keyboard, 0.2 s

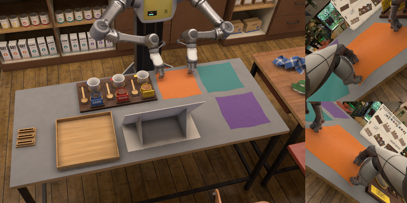R 93 1389 1517, 3 100 -6, 34 -7 -94, 48, tips 13 19 134, 25 83 136, 7 83 135, -11 43 72. L 297 1387 1568, 1 100 -6, -13 7 99, 49, tips 13 -18 134, 26 -83 136, 7 -83 136, -11 -43 72. Base. Camera 2231, 3 74 67, 100 -3 0

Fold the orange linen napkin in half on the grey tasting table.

R> f3 L> f3
